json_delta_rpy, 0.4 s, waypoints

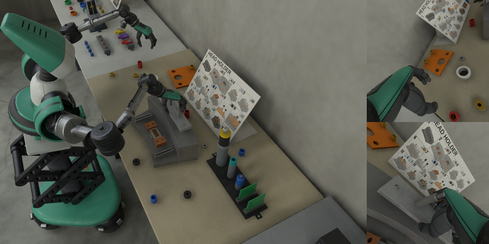R 564 -257 157, 1 -20 -98, 100 3 0, 49, tips 15 16 125, 21 80 125, 4 80 125, -13 77 122, -28 84 110. L 640 276 171, 0 0 -100, -81 58 0, 53, tips 15 -13 125, 24 -81 126, 7 -81 126, -10 -40 66, -21 -39 59. Base. Camera 166 -1176 1168, 30 61 -74, 90 -44 -1

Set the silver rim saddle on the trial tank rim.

{"right": {"position": {"x": -1.0, "y": 0.7, "z": -18.8}, "rotation": {"roll": -0.1, "pitch": -0.1, "yaw": 0.1}, "grip": 0.35, "thumb": {"thumb_x": 0.2, "thumb_y": 36.2, "thumb_z": -11.0}, "index": {"index_x": 0.2, "index_y": -21.9, "index_z": -4.3}, "middle": {"middle_x": 0.3, "middle_y": -12.8, "middle_z": -3.2}, "ring": {"ring_x": 0.3, "ring_y": -2.4, "ring_z": 0.2}}, "left": {"position": {"x": -0.7, "y": 0.3, "z": 0.5}, "thumb": {"thumb_x": 0.1, "thumb_y": 0.0, "thumb_z": 0.0}, "index": {"index_x": 0.0, "index_y": -0.2, "index_z": 0.0}, "ring": {"ring_x": 0.0, "ring_y": 0.0, "ring_z": -0.3}, "little": {"little_x": 0.4, "little_y": 0.2, "little_z": -0.1}}}
